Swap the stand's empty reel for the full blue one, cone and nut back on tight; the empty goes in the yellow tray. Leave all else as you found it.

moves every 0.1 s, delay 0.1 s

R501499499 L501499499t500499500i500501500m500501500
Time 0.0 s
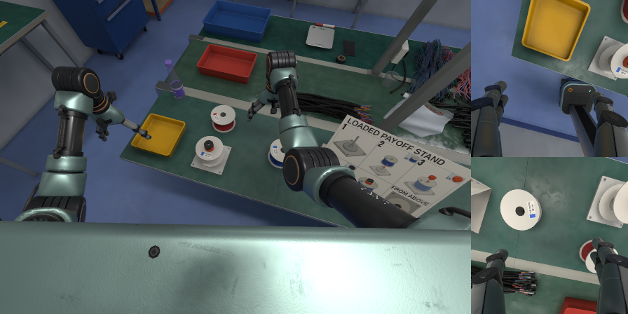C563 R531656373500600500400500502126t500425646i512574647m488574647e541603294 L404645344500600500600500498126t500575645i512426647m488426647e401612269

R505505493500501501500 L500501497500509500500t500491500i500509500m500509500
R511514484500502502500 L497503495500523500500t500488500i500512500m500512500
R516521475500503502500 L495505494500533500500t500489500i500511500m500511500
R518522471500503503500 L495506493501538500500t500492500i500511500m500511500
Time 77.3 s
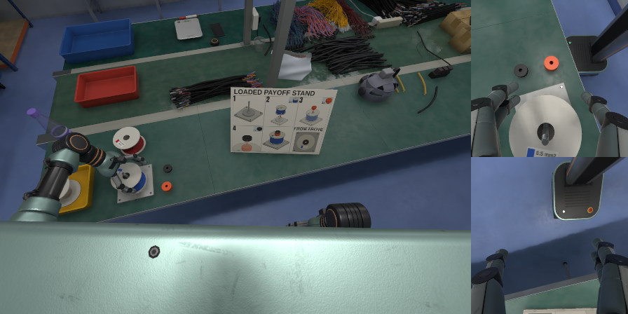C563 R562675270500600500400500502126t500425646i512574647m488574647e566613191 L405682321545589496492500400094t500558646i512446647m488448647e389610248

L526504496500479512500t500493500i500511500m500505500
L523504496499477513500t500492500i500505500m500505500
L521504496498476512500t500491500i500504500m500504500
L520505497496476512500t500491500
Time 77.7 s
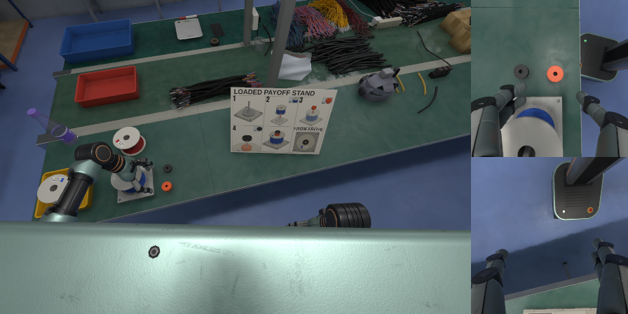C563 R562675271500600500400500502126t500425646i512574647m488574647e566613191 L415684320528596506522500403076t500550646i512457647m488456647e395615239

L519506498495476513500t500495500i500507500m500506500
L518508499494476512500t500501500i500501500m500501500
L517511499494477511500t500496500i500503500m500503500
L513512499494482509500t500498500i500498500m500498500
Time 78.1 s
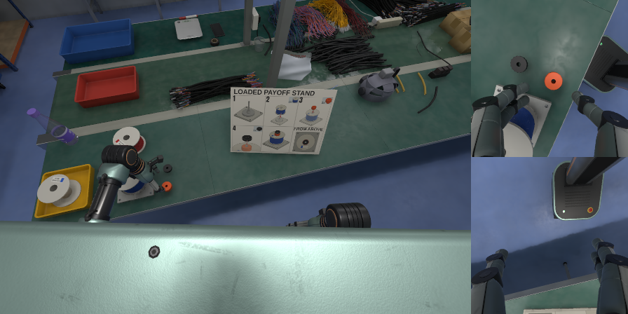C563 R562675270500600500400500502126t500425646i512574647m488574647e565613191 L422687320508599505556500417067t500545646i512461647m488460647e411623237

L507511499495488506500
L502507499498493503500
L500504499499497502500m500499500
L500501499
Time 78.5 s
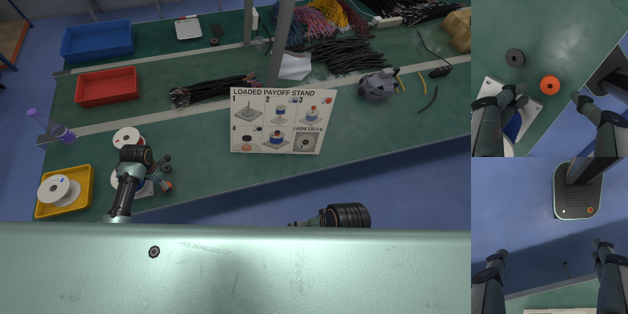C563 R562675270500600500400500502126t500425646i512574647m488574647e565613191 L425692319500600500569500427066t500542646i512459647m488459647e422627240

L500499499500500500500
L501499499
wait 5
L499500500
hold
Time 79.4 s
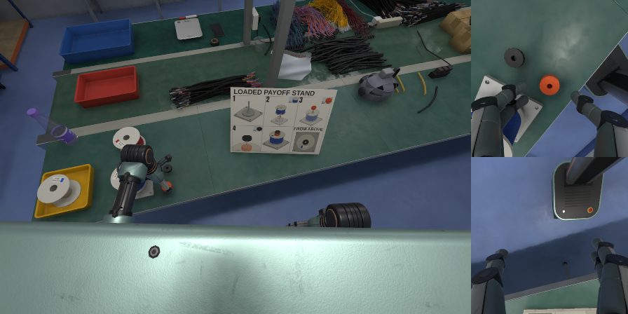C563 R562675270500600500400500502126t500425646i512574647m488574647e565613191 L425692319500600500569500427066t500542646i512459647m488459647e423627240

hold
hold
L499510499t500495500i500505500m500505500
L498521498
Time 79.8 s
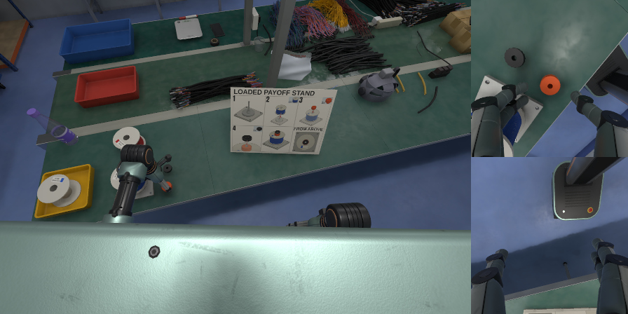C563 R562675270500600500400500502126t500425646i512574647m488574647e565613191 L425692319500600500569500427065t500542646i512459647m488459647e423627240

L499524498t500495500i500505500m500505500
L500520499t500496499
L501513500500499500500t500490498i500507499m500507499
L501506500t500499500i500501500m500501500
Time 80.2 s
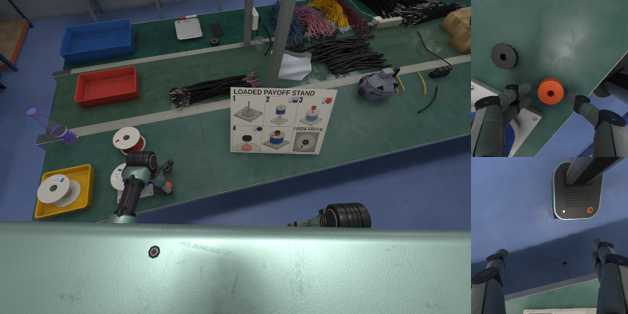C563 R562675270500600500400500502126t500425646i512574647m488574647e565613191 L424702319500600500569500427054t500536645i512465647m488464647e425627241

Lt500502500
L500500499
Lt500502500
hold
hold
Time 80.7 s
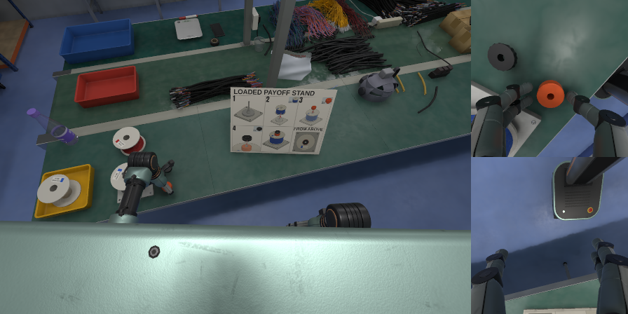C563 R562675270500600500400500502126t500425646i512574647m488574647e565613191 L425703319500600500569500428053t500536645i512466647m488465647e425627242

Lt500495500i500505500m500505500
L501499498
Li500505500m500505500
Lt500495500i500506500m500505500
Li500506500m500505500
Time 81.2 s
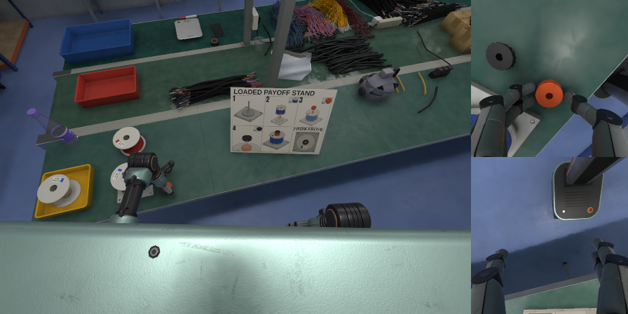C563 R562675270500600500400500502126t500425646i512574647m488574647e565613191 L425703318500600500569500428044t500531645i512470647m488470647e425627241

Lt500496500i500506500m500505500
Lt500499500i500502500m500505500
Lt500501500i500500499m500505500
Lt500495499i500505499m500504499
Lt500482495i500514496m500511496
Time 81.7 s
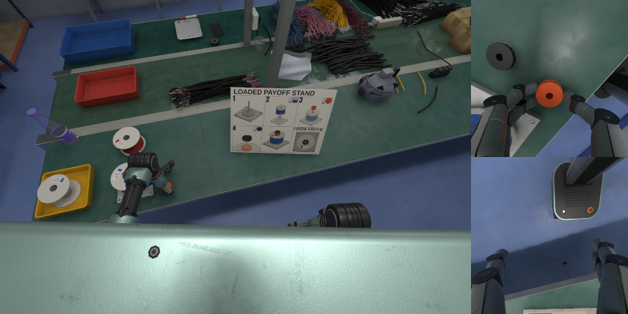C563 R562675270500600500400500502126t500425646i512574647m488574647e565613191 L425703319500600500569500428037t500529645i512474647m488476647e425627241

Lt500476492i500518495m500515495
Lm500515495
L500495500t500478492i500518494m500516495
L499487500500499500500i500519494
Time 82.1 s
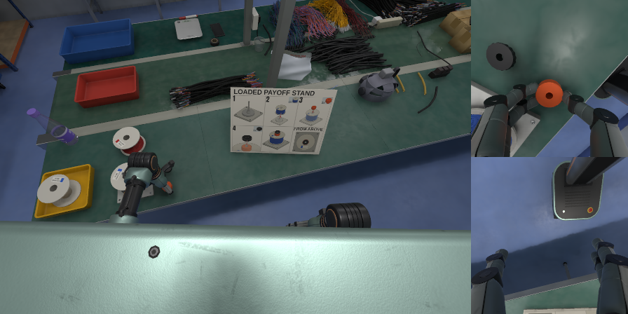C563 R562675270500600500400500502126t500425646i512574647m488574647e565613191 L425703319500600500569500428033t500526645i512476647m488477646e425627241

L495472500500493500500
L488459501500486500500
L477456503500481500500t500477491i500520493m500517494
L468457504500477500500t500474489i500522492m500519493
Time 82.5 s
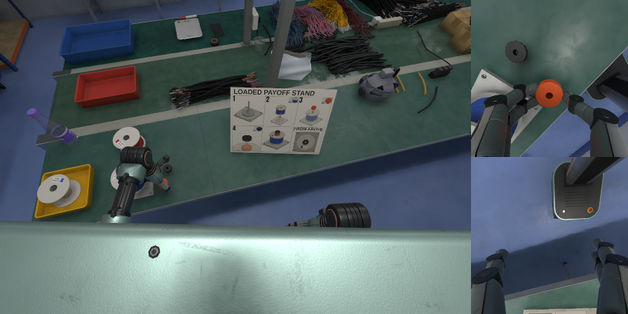C563 R562675270500600500400500502126t500425646i512574647m488574647e565613191 L422692319500600500577500436033t500526645i512476647m488477646e420626240

L465467504500478499500t500471488i500525491m500521492
L466474505500480499500t500473489i500524492m500520493
L467478505499481500500t500476491i500522493m500518494
L466478505500482500500t500479493i500519494m500515495
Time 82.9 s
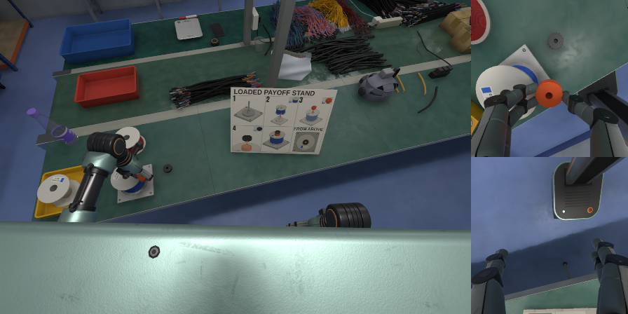C563 R562675270500600500400500502126t500425646i512574647m488574647e566613191 L408677321500600500593500463032t500526645i512476647m488477646e402619242

L463479505500483500500
L462483505500485500500
L475494503500491500500
L488505501500496500500
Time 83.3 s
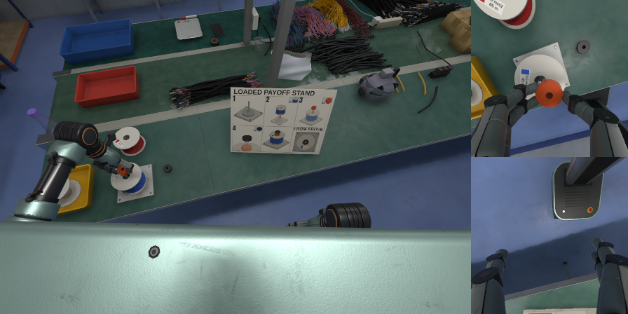C563 R562675270500600500400500502126t500425646i512574647m488574647e566613191 L392669324500600500599500488032t500526645i512476647m488477646e386608244

L497507500
L500503500
L501500499500500501500
hold
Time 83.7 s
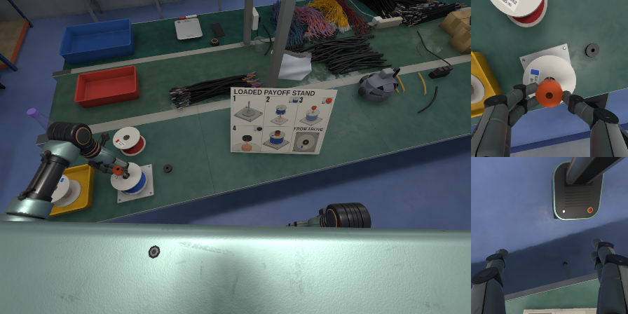C563 R562675270500600500400500502126t500425646i512574647m488574647e566613191 L389671324500600500600499492032t500526645i512476647m488477646e386608245

hold
L500501498
L500503496
L500505497
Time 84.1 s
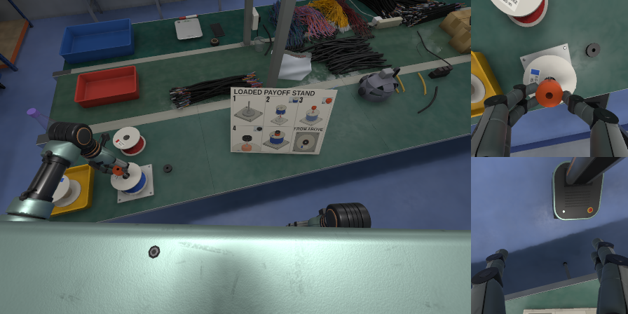C563 R562675270500600500400500502126t500425646i512574647m488574647e566613191 L389672324500600500600500492032t500526645i512476647m488477646e386608245

L500506498
L501505499
L501504499
L500503499t500477491i500520493m500516495
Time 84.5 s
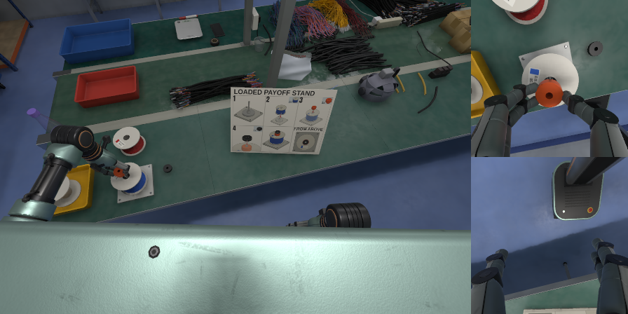C563 R562675270500600500400500502126t500425646i512574647m488574647e566613191 L389674323500600500600500492032t500526645i512476647m488477646e387609244

Lt500478492m500515495
Lt500479492
Li500519494
L500500499
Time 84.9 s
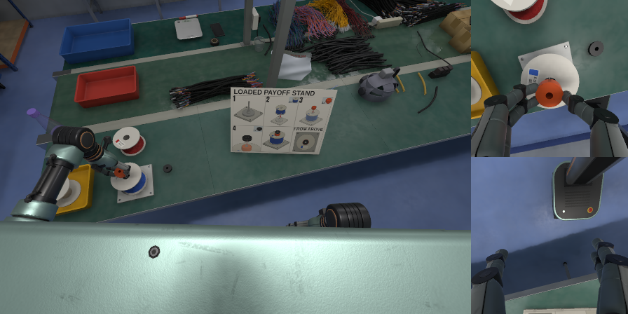C563 R562675270500600500400500502126t500425646i512574647m488574647e566613191 L389675323500600500600500492032t500526645i512476646m488477646e387609244

L500507499
L500514499t500476491i500521493m500517495
L500516499t500477491i500520493m500516495
L500514499t500474490i500522492m500518494
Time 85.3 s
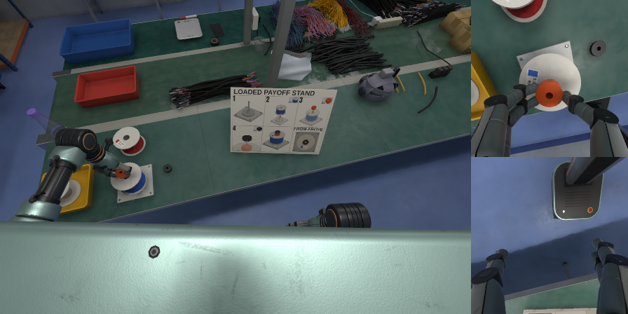C563 R562675270500600500400500502126t500425646i512574647m488574647e565613191 L388678323500600500600500492032t500526645i512476646m488478646e389611244

L500509499t500471488i500525491m500520493
L500505499t500470487i500526490m500521492
hold
hold
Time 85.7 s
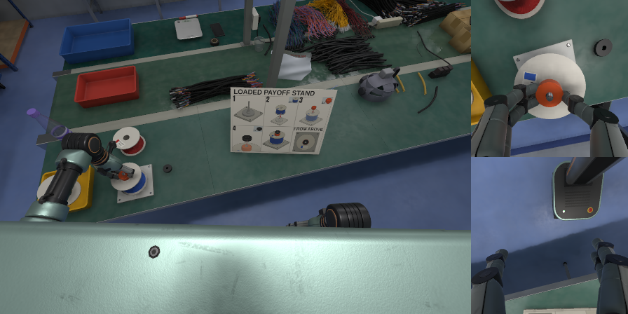C563 R562675270500600500400500502126t500425646i512574647m488574647e565613191 L389683323500600500600500492032t500526645i512476646m488478646e392613245

hold
L500500499500499500500t500477491i500520493m500516495
Lt500492498i500507499m500505499
Lt500501500i500499500m500499500
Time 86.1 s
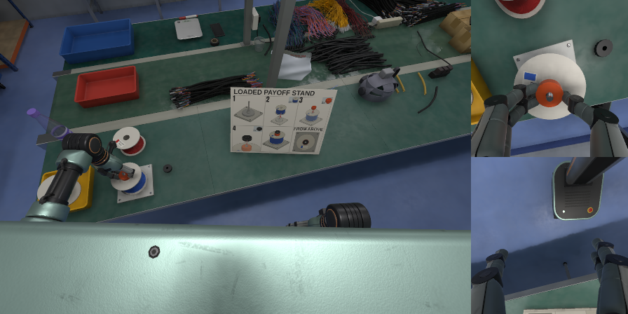C563 R562675270500600500400500502126t500425646i512574647m488574647e565613191 L388683323500600500600500493032t500526645i512476646m488478646e392613245

Lt500502500i500498500m500498500
Lt500502500i500497500m500497500
L500498499t500503500i500496500m500496500
L500492499t500511500i500487500m500487500
L501485500t500510500
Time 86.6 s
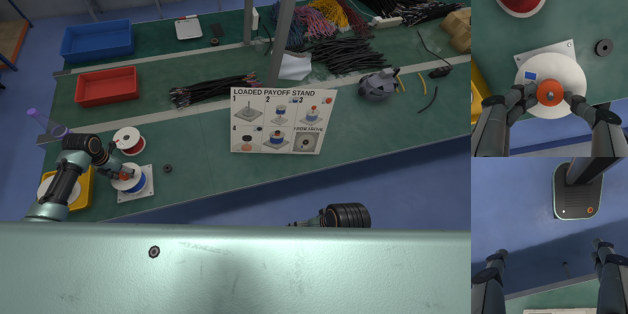C563 R562675270500600500400500502126t500425646i512574647m488574647e566613191 L388683323500600500600500493041t500531645i512472646m488474646e392612245

L501481500t500505500i500493500
L503481500
L510487505500494500500
L520494510500487500500
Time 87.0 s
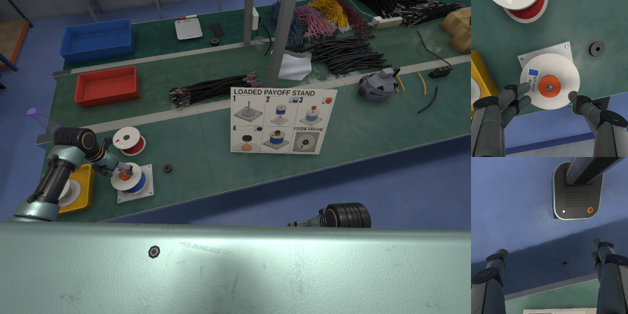C563 R562675270500600500400500502126t500425646i512574647m488574647e566613191 L389675324500600500600500494058t500538645i512463646m488463646e388610244

L530501515500478500500
L537505518500471500500
L534506517500473500500
L528507514500476500500
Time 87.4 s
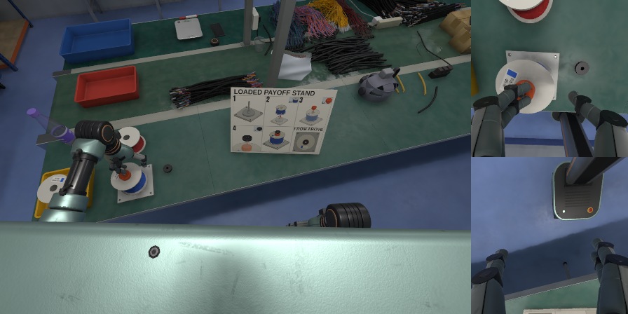C563 R562675270500600500400500502126t500425646i512574647m488574647e566613191 L402676330500600500596500529058t500538645i512463646m488463646e399617250

L527510513500472500500
L531516515500467500500
L531524515500465501500
L528531514501466501500
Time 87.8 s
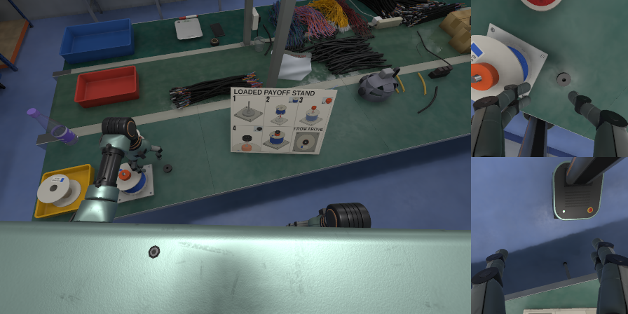C563 R562675270500600500400500502126t500425646i512574647m488574647e566613191 L415683337500600499574500567058t500538645i512463646m488463646e414623257

L519529509501474500500
L508523503501484500500
L501514500500491500500
L500507499500496500500
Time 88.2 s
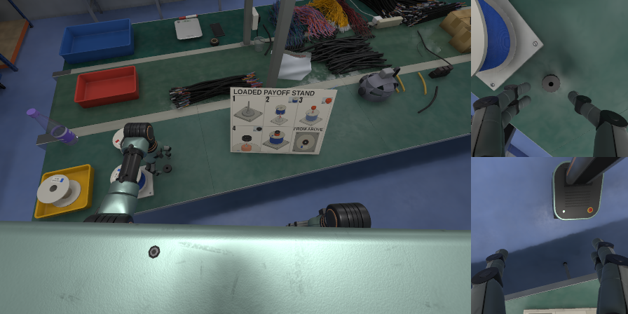C563 R562675270500600500400500502126t500425646i512574647m488574647e565613191 L421694340500600500547500588058t500538645i512463646m488463646e424624261

hold
hold
L501499499501500500500
hold
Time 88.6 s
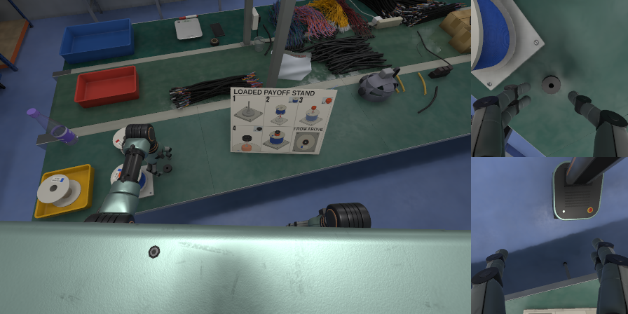C563 R562675270500600500400500502126t500425646i512574647m488574647e565613191 L421695340500600500546500589058t500538645i512463646m488463646e425624262

L500499499
hold
L500501499t500497500i500503500m500503500
L501510500t500494500i500504500m500504500
L501519501t500498500i500503500m500503500
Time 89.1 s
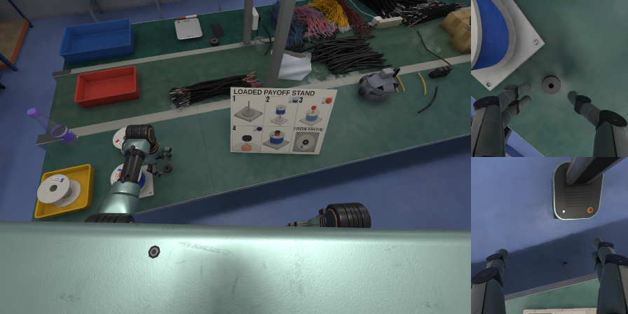C563 R562675270500600500400500502126t500425646i512574647m488574647e565613191 L421696340500600500546500589055t500536645i512464647m488464646e425624262

L501522501t500493499i500505499m500505499
L500520500t500501500i500501500m500500501
L500513499500500500500i500499500m500499500
L500506499
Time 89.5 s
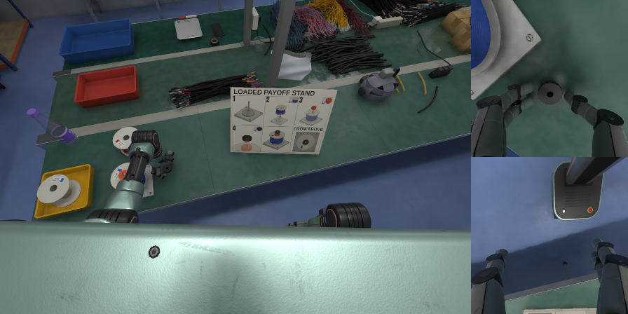C563 R562675270500600500400500502126t500425646i512574647m488574647e565613191 L421706341500600500546500589048t500533645i512468646m488467646e427624265

Lm500499500
hold
hold
Lt500495500i500505500m500505500
L500499500500499500500
